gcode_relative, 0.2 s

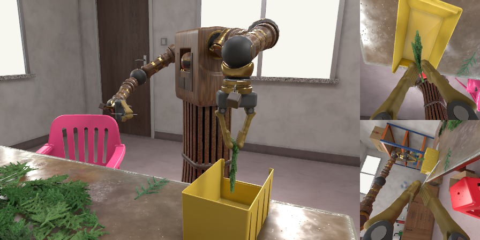R 457 169 174, -14 99 0, 0 0 -100, 0. L 318 756 213, 0 0 -100, 94 -35 0, 6. Camera 671 1305 417, -35 -91 -23, -93 36 1

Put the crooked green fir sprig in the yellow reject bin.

T1 G91 G1 X0.0 Y0.0 Z0.0 A0.0 B0.0 C0.0 S0.3
T2 G91 G1 X-0.5 Y-0.1 Z-29.2 A0.4 B-0.4 C-0.1 S0.0
